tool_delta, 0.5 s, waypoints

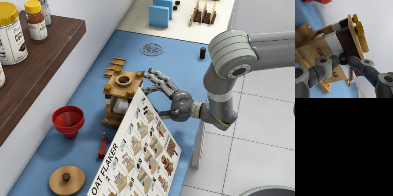R -6 988 1084, -91 8 41, 11 -90 41, 14, tips 0 -20 176, 30 94 176, 0 17 178, -30 94 176. Base. Camera 1098, 0 67 74, 100 1 0

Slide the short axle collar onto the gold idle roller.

R501501504500500500486t500506498i500501500m500491497r500501500 B500500501
